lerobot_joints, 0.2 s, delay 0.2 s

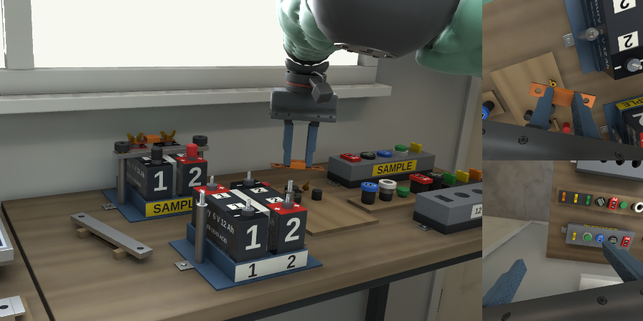R joints 119 59 -99 114 -70 99 -124, 661 -301 343, 0 0 -100, 0 100 0, 110. L joints 107 50 -110 109 98 -80 5, 746 240 130, 0 0 -100, 78 63 0, 27. Torso joints 572. Base. Camera 250 1044 400, 59 -76 -29, -78 -63 6
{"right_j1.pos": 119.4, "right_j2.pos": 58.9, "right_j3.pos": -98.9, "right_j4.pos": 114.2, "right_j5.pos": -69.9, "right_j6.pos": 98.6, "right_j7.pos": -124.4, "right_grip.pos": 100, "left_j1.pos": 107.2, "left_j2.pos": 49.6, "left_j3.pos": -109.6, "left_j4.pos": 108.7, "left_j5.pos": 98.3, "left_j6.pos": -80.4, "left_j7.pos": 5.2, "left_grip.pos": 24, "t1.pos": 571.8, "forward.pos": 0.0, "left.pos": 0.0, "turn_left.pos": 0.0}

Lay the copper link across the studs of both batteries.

{"right_j1.pos": 119.5, "right_j2.pos": 58.9, "right_j3.pos": -98.9, "right_j4.pos": 114.2, "right_j5.pos": -69.8, "right_j6.pos": 98.6, "right_j7.pos": -124.4, "right_grip.pos": 100, "left_j1.pos": 109.5, "left_j2.pos": 55.1, "left_j3.pos": -110.8, "left_j4.pos": 103.2, "left_j5.pos": 99.7, "left_j6.pos": -83.0, "left_j7.pos": 16.7, "left_grip.pos": 0, "t1.pos": 570.9, "forward.pos": 0.1, "left.pos": -0.1, "turn_left.pos": 0.0}
